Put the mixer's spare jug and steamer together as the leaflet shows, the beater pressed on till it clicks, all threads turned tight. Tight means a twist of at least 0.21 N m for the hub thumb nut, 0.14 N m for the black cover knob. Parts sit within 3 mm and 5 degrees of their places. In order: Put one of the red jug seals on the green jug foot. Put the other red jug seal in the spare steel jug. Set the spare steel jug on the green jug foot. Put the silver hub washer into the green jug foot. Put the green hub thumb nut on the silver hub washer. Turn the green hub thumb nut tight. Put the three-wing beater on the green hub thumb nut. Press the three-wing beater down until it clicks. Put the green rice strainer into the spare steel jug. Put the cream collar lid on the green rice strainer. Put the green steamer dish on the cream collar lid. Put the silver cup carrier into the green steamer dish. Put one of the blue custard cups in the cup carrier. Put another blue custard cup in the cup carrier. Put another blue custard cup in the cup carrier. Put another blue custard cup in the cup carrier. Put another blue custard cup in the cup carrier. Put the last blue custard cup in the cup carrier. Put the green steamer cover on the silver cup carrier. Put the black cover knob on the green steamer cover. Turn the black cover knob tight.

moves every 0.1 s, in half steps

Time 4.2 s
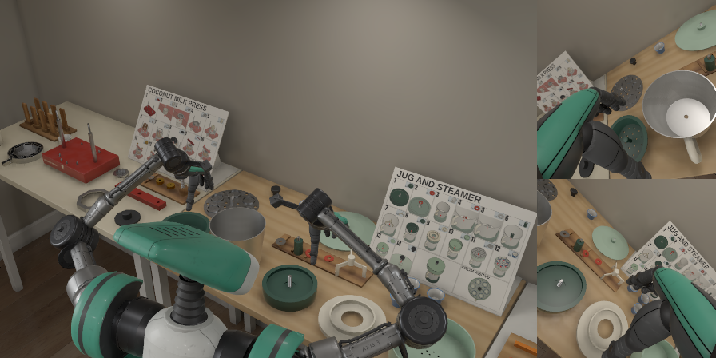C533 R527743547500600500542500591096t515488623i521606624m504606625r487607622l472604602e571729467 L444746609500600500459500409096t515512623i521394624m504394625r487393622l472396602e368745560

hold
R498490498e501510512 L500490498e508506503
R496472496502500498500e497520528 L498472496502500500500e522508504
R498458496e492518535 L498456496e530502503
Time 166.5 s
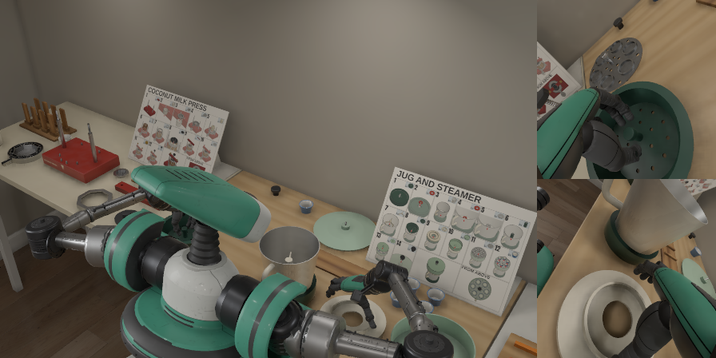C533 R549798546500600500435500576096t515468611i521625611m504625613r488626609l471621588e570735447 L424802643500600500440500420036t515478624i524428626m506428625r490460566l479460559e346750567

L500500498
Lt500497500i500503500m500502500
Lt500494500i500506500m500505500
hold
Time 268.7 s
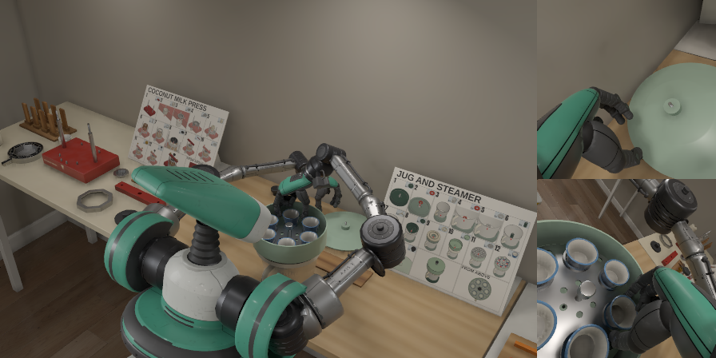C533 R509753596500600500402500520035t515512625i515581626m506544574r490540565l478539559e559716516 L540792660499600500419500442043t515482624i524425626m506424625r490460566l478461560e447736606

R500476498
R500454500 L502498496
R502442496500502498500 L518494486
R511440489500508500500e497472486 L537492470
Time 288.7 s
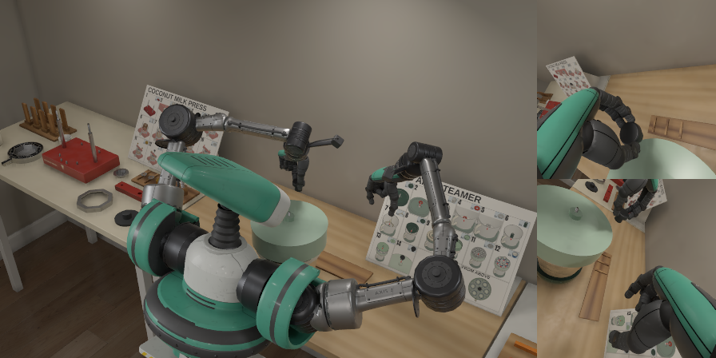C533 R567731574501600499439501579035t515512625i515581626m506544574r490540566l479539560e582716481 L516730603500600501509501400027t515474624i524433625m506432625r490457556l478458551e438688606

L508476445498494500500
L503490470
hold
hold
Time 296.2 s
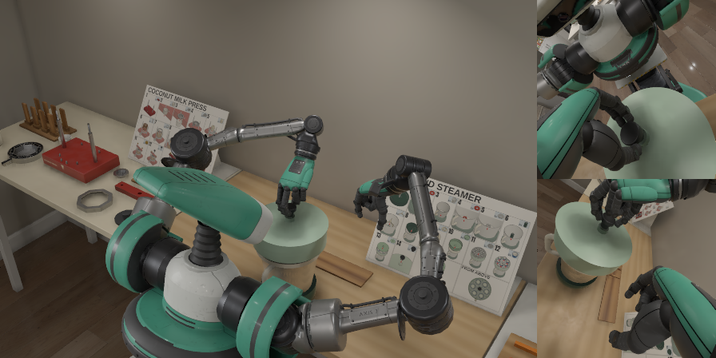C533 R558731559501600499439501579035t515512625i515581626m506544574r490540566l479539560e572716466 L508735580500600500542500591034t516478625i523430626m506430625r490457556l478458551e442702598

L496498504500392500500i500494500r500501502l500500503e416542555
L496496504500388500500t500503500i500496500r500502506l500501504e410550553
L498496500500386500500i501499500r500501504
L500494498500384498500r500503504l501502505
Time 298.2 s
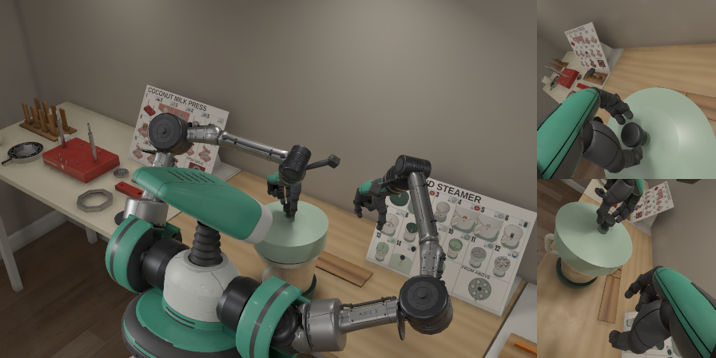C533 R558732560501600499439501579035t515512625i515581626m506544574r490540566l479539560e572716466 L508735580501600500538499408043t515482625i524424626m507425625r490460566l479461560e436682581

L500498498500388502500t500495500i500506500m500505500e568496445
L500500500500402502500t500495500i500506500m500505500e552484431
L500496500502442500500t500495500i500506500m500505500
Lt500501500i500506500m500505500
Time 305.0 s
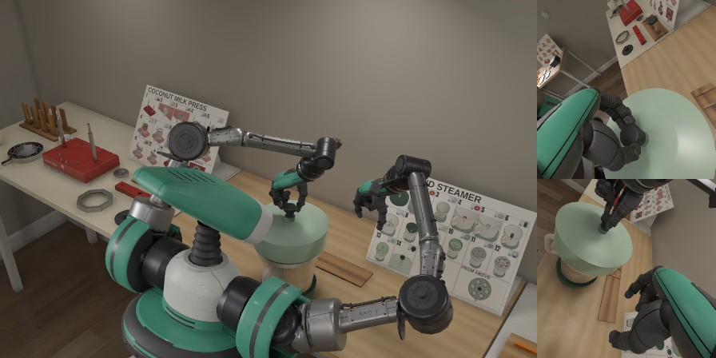C533 R558731560501600499439501579035t515512625i515581626m506544574r490540566l479539560e572715466 L508735581500600500586500450027t515476624i524435625m506433625r490460563l479461557e447681571

L500502502500570500500t501481495i499511497m500511496r500500497
L500504502500600500500l501499498
L500504502500612500500m500510497r500500497l500499498e432500555
L500504504500614500500
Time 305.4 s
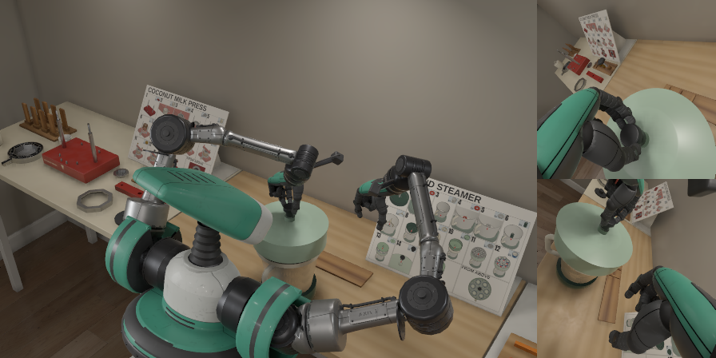C533 R558731559501600499439501579035t515512625i515581626m506544574r490540566l479539560e572715466 L508735581500600500533500406027t515477624i524436625m507434625r490460560l479460554e437679576

L500504504500612500500i498509498r500499497l500500498
L500506502500612500500e421544580
L500504500500612498500l500499498
L500504500498612498500r499499498
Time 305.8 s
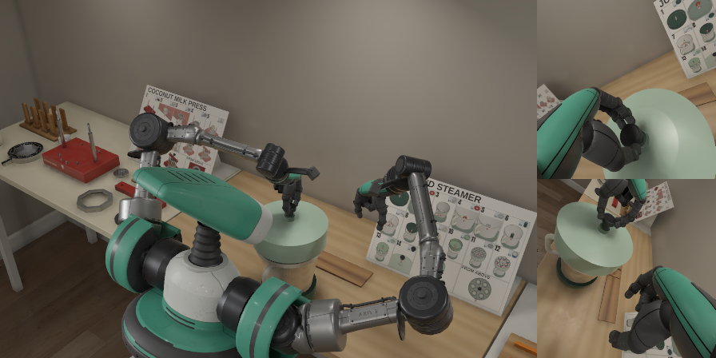C533 R558732559501600499439501579035t515512625i515581626m506544574r490540566l479539560e572715466 L509735581500600500456500410027t515477624i524436625m506434625r490459557l479459552e421686591

L500504500498612500500e425566562
L500504500500614500500
L500504498500614500500
L498504498498612500500e467574543
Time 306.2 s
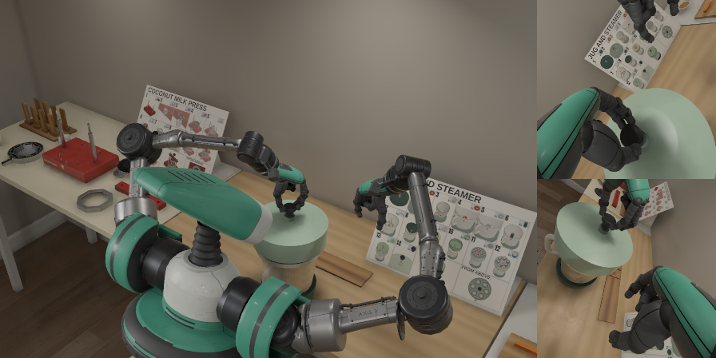C533 R558731560501600499439501579035t515512625i515581626m506544574r490540566l479539560e572715466 L509735580500600501405500470027t515477624i524436625m506434625r490458556l478459551e408700603

L498504498498612500500
L498504498498612500500
L498502500498614500500e533554526
L498502500496614500500
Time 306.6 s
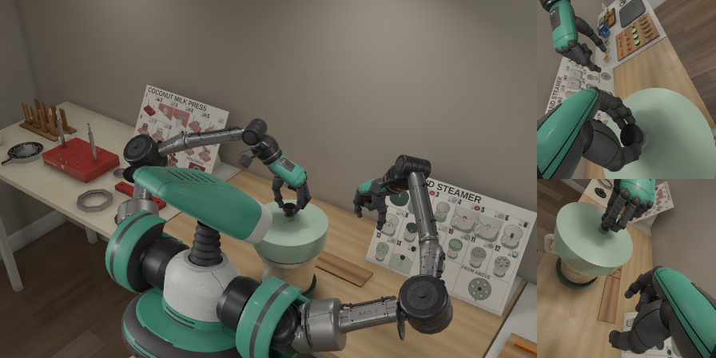C533 R558731560501600499439501579035t515512625i515581626m506544574r490540566l479539560e572715466 L508735580500600502412499547027t515477624i524436625m506434625r490458556l478459551e410713609

L498502498496614500500
L498502498498614500500e590530503
Re502506502 L498502500498614502500
L498502500500614502500e598510482
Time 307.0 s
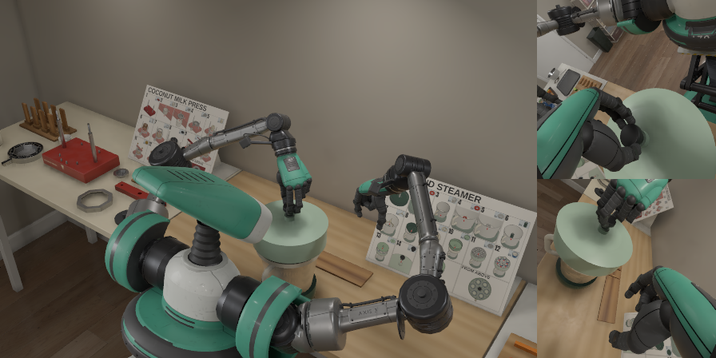C533 R558731560501600499439501579035t515512625i515581626m506544574r490540566l479539560e572715466 L508736580501600501472500596027t515477624i524436625m506434625r490458556l478459551e426719610

L498502500500612502500t501481495m500509497r500499500l500499500e599498472
L500502500500600502500t500491499i499504499m500504499
L498502500500580502500t499500500i499500500m499500500r500501500l500501500e559482470
Re502504504 L500504498500566502500t500501500i500499500m500499500r500501500l500501500e532438463
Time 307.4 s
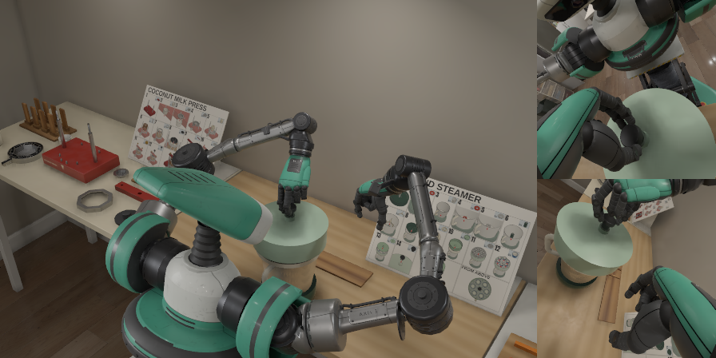C533 R558732560501600499439501579035t515512625i515581626m506544574r490540566l479539560e572716466 L507736580501600500536499593030t515479624i523435625m506434625r490458556l478459551e443718605

L500504498500556502500t500501500i500498500m500498500e514396447
L500498500500508502500t500501500i500498500m500497500e482402458
L500498500500444500500t499502500i500497500m500496500e449466505
L500496500500402500500t499505500i500491500m500493500r500501502l501501502e427526545
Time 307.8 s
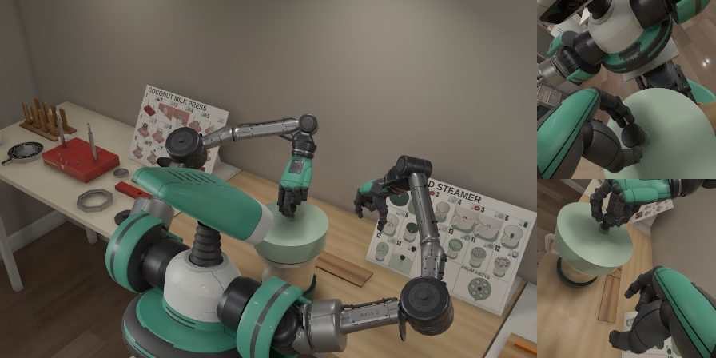C533 R558731559501600499439501579035t515512625i515581626m506544574r490540566l479539560e572716466 L508736579500600501527499596036t515482624i524431626m506430625r490459556l478459551e440703599

L498498502500388500500i500492500r500501506l501501505e418556558
L500496504498386500500t500502500i500495500r500501505l501502505e413544545
L502494500498386500500t500498500l500500502
L500494498500386500500r500500502l500500502
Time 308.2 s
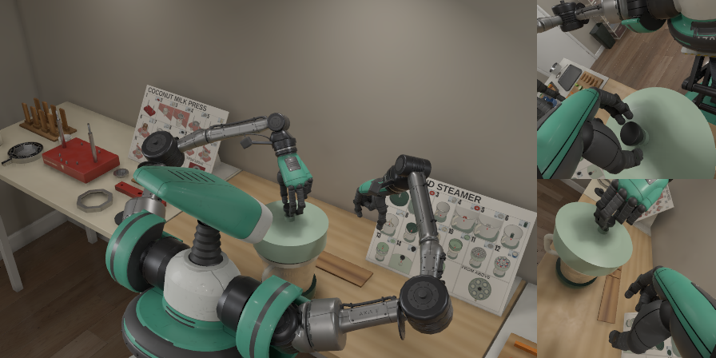C533 R558731560501600499439501579035t515512625i515581626m506544574r490540566l479539560e572716466 L508736580499600500450499586044t515483624i524425626m506425625r490460562l478461556e422710607

L500496498500386498500r500500502e404474492
L500498500500386498500r500500502l501501503
L500500500500386498500r500500502l501500502e429448466
L502500500500386498500r500500502
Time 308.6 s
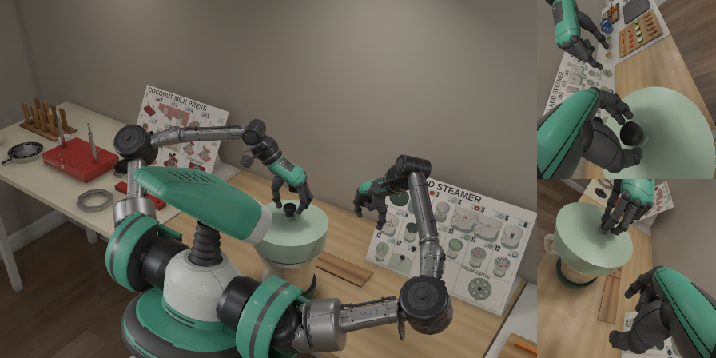C533 R558731560501600499439501579035t515512625i515581626m506544574r490540566l479539560e572716466 L508736580499600500403499524043t515482624i524425626m506425625r490460565l479461559e406702603

L502498500500386498500l500500501
L500498500500386498500r500500501e497438451
L500498500502386498500e529458469
L500498500502386500500e562478488
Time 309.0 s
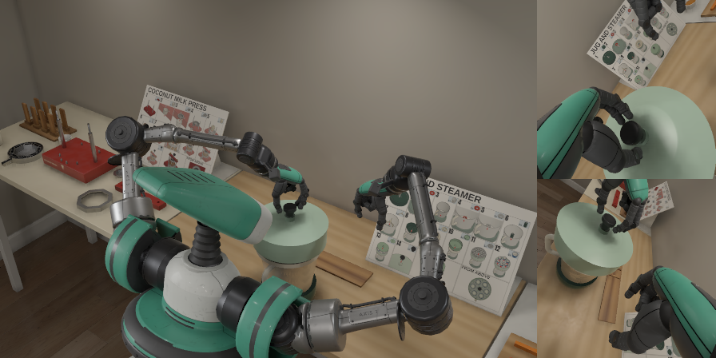C533 R558731559501600499439501579035t515512625i515581626m506544574r490540566l479539560e572716466 L508736580500600499415499447043t515482624i524425626m506425625r490460566l479461560e404691595

L502498500502386500500e589492499
L502496500502386498500e596482484
L502498498502386500500
L500498498502386500500
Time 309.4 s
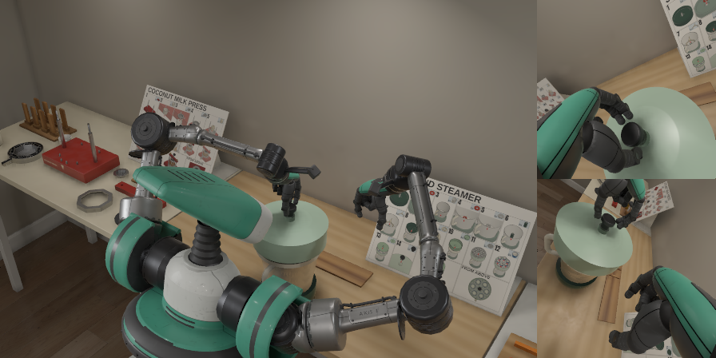C533 R558731560501600499439501579035t515512625i515581626m506544574r490540566l479539560e572716466 L508735581500600499479499402043t515482624i524425626m506425625r490460566l479461560e422687592

L500498498502386500500e586464433
L500498498502386500500
L500498498502386502500t500499500i500502500m500501500e579488442
L500500498500388502500t500495500i500505500m500505500
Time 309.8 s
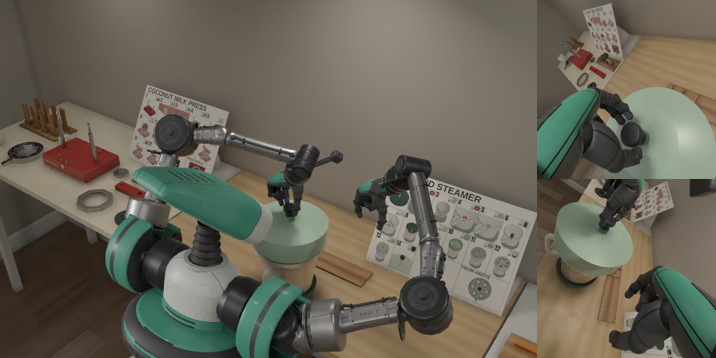C533 R558731560501600499439501579035t515512625i515581626m506544574r490540566l479539560e572716466 L508735581501600500556499417041t515482625i524426626m506426625r490460566l479461560e438682580

L500498498500390502500t500495500i500505500e563494440
L500498500500420502500t500495500i500506500m500505500e540490444
L502496498502464500500t500500499i500506500m500505500
Lt500501500i500506500m500505500
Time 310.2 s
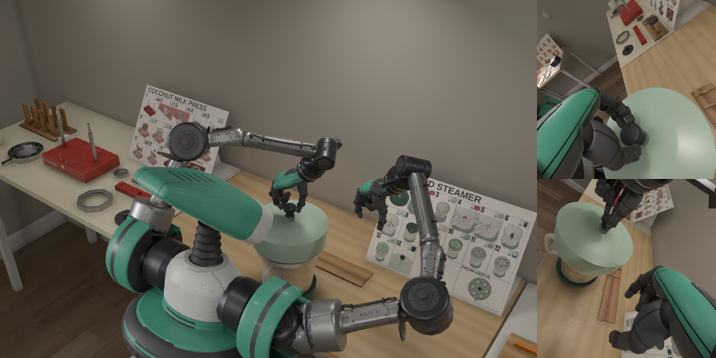C533 R558731559501600499439501579035t515512625i515581626m506544574r490540566l479539560e572716466 L508735581500600500587500451031t515478624i524432626m506432626r490460566l479461560e447681571

L498500500t500498500i500502500m500501500
Lt501489498i499504498m500503498r500500499l500500498
L500502500500532500500t502481496i499507497m500506497r500500497l501500497
L500502500500574500500t502479495i499510497m500508497e458484514
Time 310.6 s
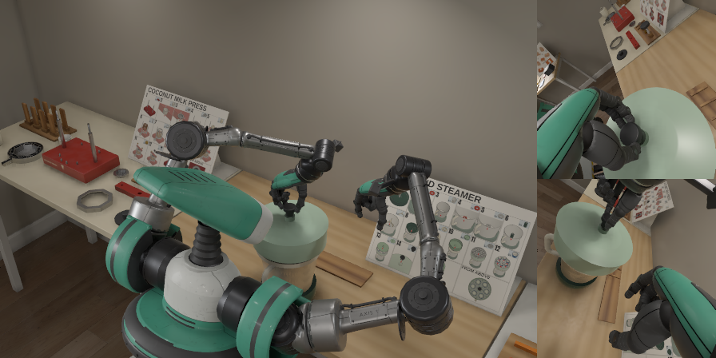C533 R558732560501600499439501579035t515512625i515581626m506544574r490540566l479539560e572716466 L508735581500600500579500438028t515475624i524433625m506433625r490460564l479461557e446680571

L496502502500604500500t501481495r500500497l501499497
L494504501500612500500i498511497m500509497r500500497e428502557
L496504502500612500500r500500497l500500498
L498504502500612500500r500500497l500500498
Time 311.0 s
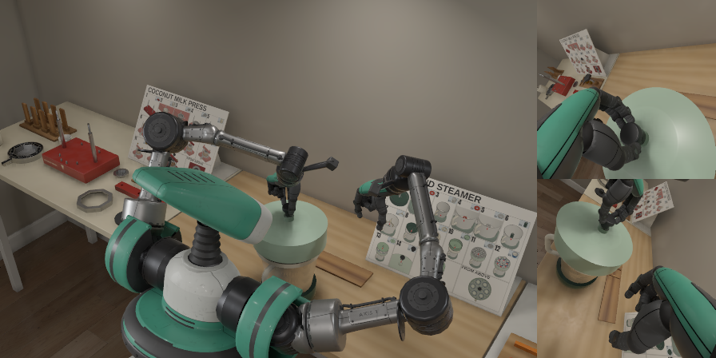C533 R558732559501600499439501579035t515512625i515581626m506544574r490540566l479539560e572716466 L508735581500600500512500401027t516476624i524434625m506433625r490460560l479461555e432680580

L498504502500612500500e421546580
L498504502500612500500r500499497l500499498
L498504502498612500500
L498504502498612500500e423568560
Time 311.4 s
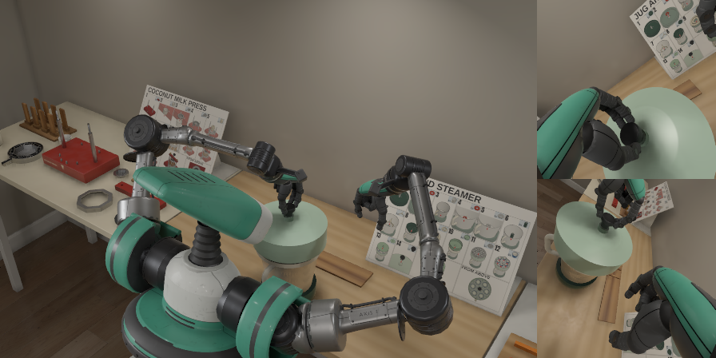C533 R558731560501600499439501579035t515512625i515581626m506544574r490540566l479539560e572716466 L508735580500600500437500423027t516476624i524434625m506433625r490459557l478460552e416690595

L498504502498612500500t500481495i499510498r500499499l500499499
L498502500498612500500
L500502500498612498500e468570539
L500502502498612498500r499499499l500499499
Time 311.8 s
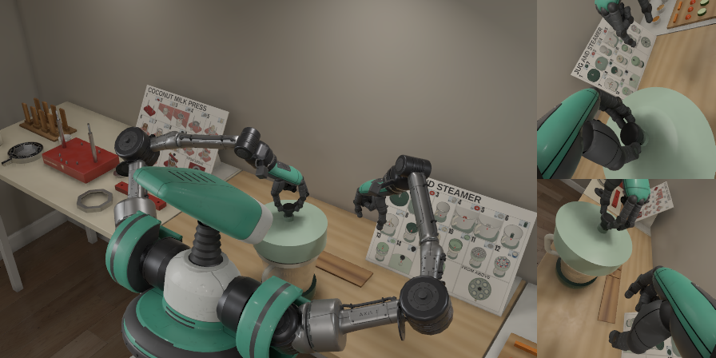C533 R558731560501600499439501579035t515512625i515581626m506544574r490540566l479539560e572716466 L508736580500600501400500491027t516476624i524434626m506433625r490459557l478459551e406705605

L500502502498612500500
L500502502498612500500
L500502502498614500500e556548520
L500502502498614502500
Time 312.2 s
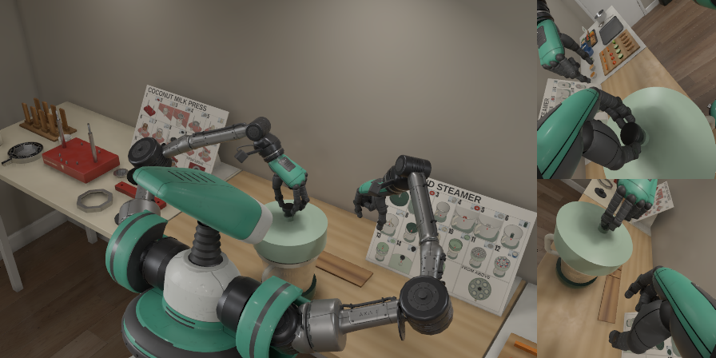C533 R558731560501600499439501579035t515512625i515581626m506544574r490540566l479539560e572716466 L508736580501600502424500565027t516475624i524434626m506433625r490458556l478458551e412716610

L500502500498614502500e592524502
L500502500498614502500
L500502500498614502500e601504480
L498502500498612502500t499483495i498509497m500507497r500499500
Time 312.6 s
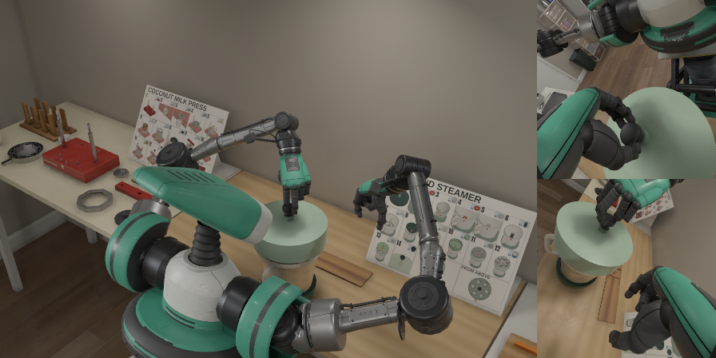C533 R558731560501600499439501579035t515512625i515581626m506544574r490540566l479539560e572716466 L507736581501600501494500600027t515475624i524434626m506433625r490458556l478458551e431720609

L500500500500596502500t500492498i499504499m500503499e586494469
L500502498500578502500t501500500i500499500m500499500r500501500e562474468
L500502498502564502500t501501500r500501500e530430459
L498502498502554502500t500501500i500498500m500498500e512392445
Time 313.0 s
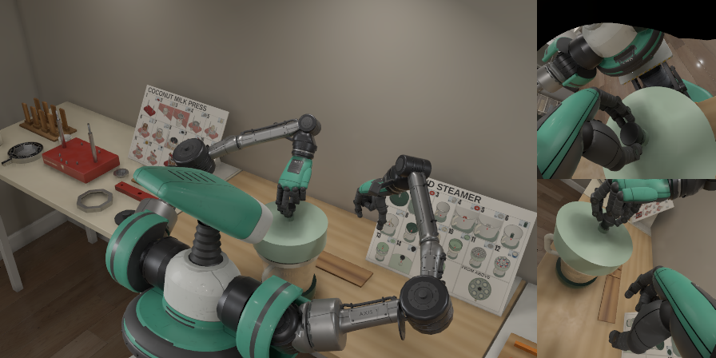C533 R558731560501600499439501579035t515512625i515581626m506544574r490540566l479539560e572716466 L508736581501600500546499589031t517478624i524432626m506432625r490458556l478458551e443713603

L498498498500502502500t499501500i500498500m500498500e480410462
L500498500500438502500t499503500i500496500m500496500e447476508
L500496504500400500500t499505500i500493500m500495500r500501502l501502503e423528546
L498496504500388500500m500495500r500501506l500501503e414552555
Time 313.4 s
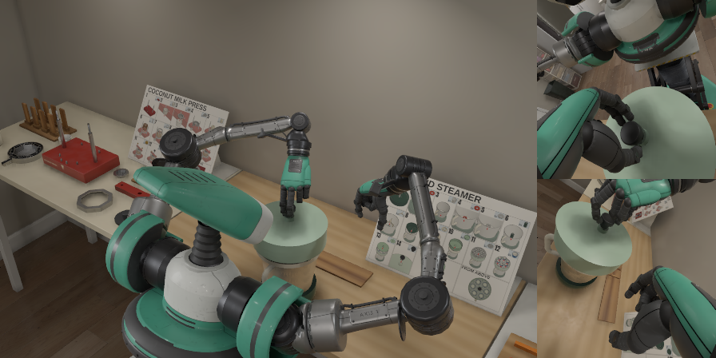C533 R558732560501600499439501579035t515512625i515581626m506544574r490540566l479539560e572716466 L508736580500600501506499600041t515482624i524426626m506427625r490459557l478459552e435705602

L496496502498386500500t499501500i500497500l501502505e407544544
L498494498498386498500l500501503
L500494498500386498500t500499500r500500502
L500498498500386500500r500500502l500500502e405474490
